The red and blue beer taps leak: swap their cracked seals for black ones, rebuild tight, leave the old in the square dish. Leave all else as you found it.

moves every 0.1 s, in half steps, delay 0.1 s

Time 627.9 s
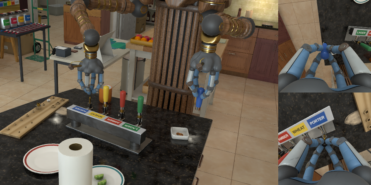C524 R445666629500600500514500599015t500483678i516500678m500517678r482499678e415567727 L570625549500600500406500466022t500521678i520500679m500479679r478500678e629570635

Lt498489494
Lt498489494
Lt498489494i485500492
Lt498489494
Lt498489494
Lt498489494
R497498505 Lt498489494
Lt498489494
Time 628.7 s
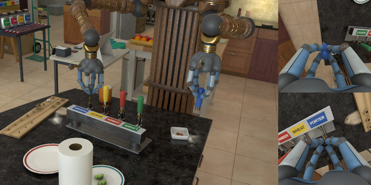C524 R445666629500600500514500599014t500483678i516500678m500517678r482500678e415567727 L570625549500600500406500466022t500521678i520500679m500479679r478500678e629570635

Lt498489494
Lt498489494
R501500502t500510494i487502493r512499494 Lt498489494
R501506502 Lt498489494
R500516500 Lt498489494
R498524501 Lt498489494
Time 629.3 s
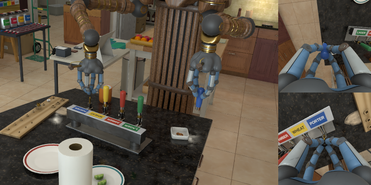C524 R445667629500600500514500599014t500484678i516500678m500518678r482500678e415568727 L570625549500600500406500466022t500521678i520500679m500479679r478500678e629570635

R498526501 Lt498489494
R499522503498500501500 Lt498489494
R501516502 Lt498489494
R499512504 Lt498489494
R499510504 Lt498489494
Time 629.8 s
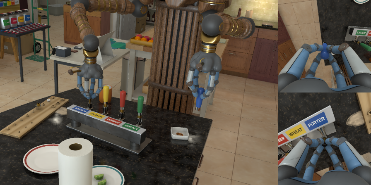C524 R445674629500600500514500599014t500484678i516500678m500518678r482500678e415571726 L570625549500600500406500466022t500521678i520500679m500479679r478500678e629570635

Lt498489494
Lt498489494i485501492
Lt498489494
Lt498489494
R501502502 Lt498489494
R499508503 Lt498489494
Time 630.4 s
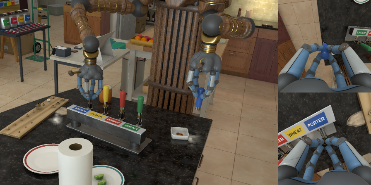C524 R445675629500600499514501599014t500484678i516500678m500518678r482500678e415572726 L570625549500600500406500466022t500521678i520500679m500479679r478500678e629570635

R499514504 Lt498489494
R499520504 Lt498489494
R501522502 Lt498489494
R499524503 Lt498489494
R499524504 Lt498489494
